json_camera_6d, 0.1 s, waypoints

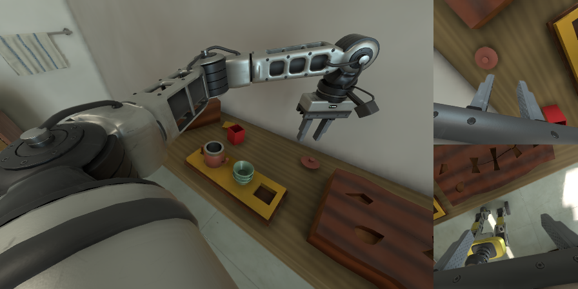R 372 72 -45, 0 75 66, 64 51 -58, 110. L 266 -24 447, -1 74 67, -100 2 -4, 38. Base. Head 50 41. Camera 402, 0 -75 -66
{"right": {"position": [0.372, 0.072, -0.045], "rotation": [0.771, -0.422, 0.478, 0.637, 0.509, -0.578], "gripper": 0.110}, "left": {"position": [0.266, -0.024, 0.447], "rotation": [0.042, 0.672, -0.739, -0.999, 0.024, -0.036], "gripper": 0.038}, "base": [0.000, 0.000, 0.000], "head": [0.878, 0.722]}

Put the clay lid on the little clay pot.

{"right": {"position": [0.372, 0.071, -0.045], "rotation": [0.771, -0.422, 0.478, 0.637, 0.509, -0.578], "gripper": 0.110}, "left": {"position": [0.289, -0.018, 0.455], "rotation": [0.042, 0.694, -0.718, -0.999, 0.029, -0.030], "gripper": 0.038}, "base": [0.000, 0.000, 0.001], "head": [0.879, 0.718]}
